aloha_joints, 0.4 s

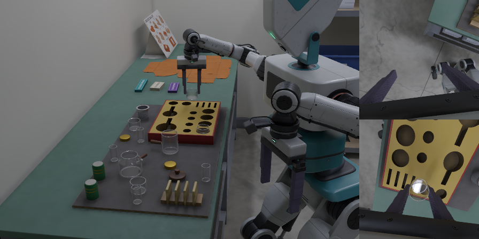R joints 118 106 -95 109 -96 115 -70, 262 -572 124, -2 -9 -100, 95 -32 1, 52. L joints 138 73 -116 112 -70 104 -142, 366 369 189, 0 0 -100, 0 -100 0, 128. Torso joints 270. Base. Camera 863 1138 802, -27 -87 -41, -95 31 -3
[2.416, 1.280, -2.026, 1.957, -1.220, 1.818, -2.474, 1.00, 2.060, 1.850, -1.651, 1.906, -1.670, 2.009, -1.220, 0.40, 0.270, 0.000, 0.000, 0.000]

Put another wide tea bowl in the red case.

[2.415, 1.280, -2.027, 1.958, -1.221, 1.817, -2.474, 1.00, 1.782, 1.943, -1.434, 2.182, -1.498, 1.953, -0.722, 0.38, 0.270, 0.000, 0.000, 0.000]
